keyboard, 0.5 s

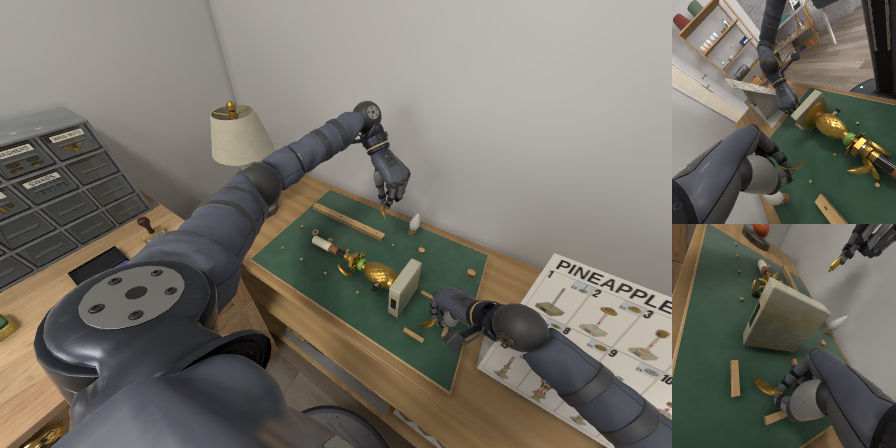R 253 587 248, 0 100 0, -29 0 96, 0, tips 15 39 124, 16 57 126, 6 44 71, -10 40 63, -22 40 57. L 136 417 497, 6 100 -1, -60 5 80, 0, tips 14 -39 125, 16 -55 126, 7 -43 71, -10 -40 64, -21 -40 58. Base. Camera 612, 0 71 70, 100 0 0

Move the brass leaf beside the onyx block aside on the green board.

R> r7 ring 0 1 -1 little 1 0 -1
